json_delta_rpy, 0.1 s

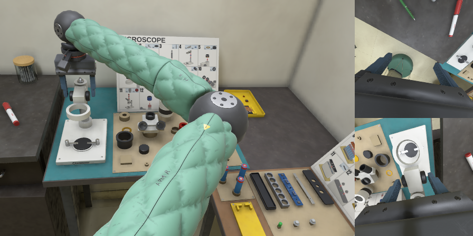R 877 -66 181, 0 -1 -100, -24 97 0, 72. L 671 239 254, 0 0 -100, 50 -87 0, 110. Camera 117 -381 680, 81 0 -59, 7 -99 10

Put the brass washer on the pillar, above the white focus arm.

{"right": {"position": {"x": 0.9, "y": -1.6, "z": 17.0}}}
